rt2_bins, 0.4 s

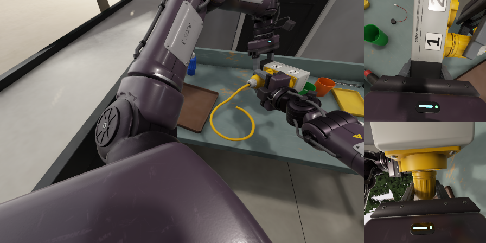R 520 391 162, 22 95 -24, 4 -25 -97, 49. L 597 436 148, 4 -47 -88, -100 -9 0, 60. Camera 89 74 503, 24 57 -78, 92 -40 0

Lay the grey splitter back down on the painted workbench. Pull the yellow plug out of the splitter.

0 127 128 128 128 129 128 165 127 128 128 128 129 128 139
